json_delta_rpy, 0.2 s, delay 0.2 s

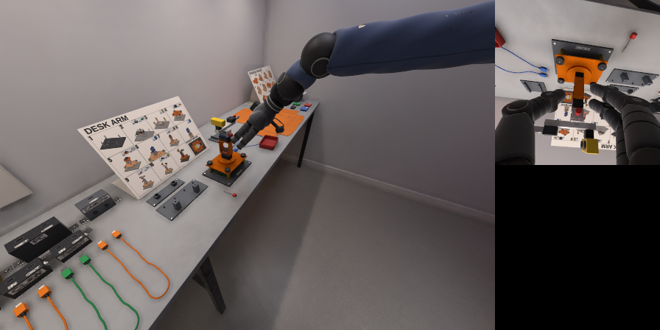R 711 51 964, 26 56 -79, -92 39 -2, 42, tips 0 -33 176, 15 31 178, -15 32 178. Base. Head 3 38. Camera 141 0 1283, 78 4 -62, 5 -100 0

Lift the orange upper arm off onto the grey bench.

{"arm": {"position": {"x": 9.9, "y": 21.8, "z": -0.9}, "rotation": {"roll": 0.9, "pitch": -0.1, "yaw": -0.4}, "grip": 0.28}}
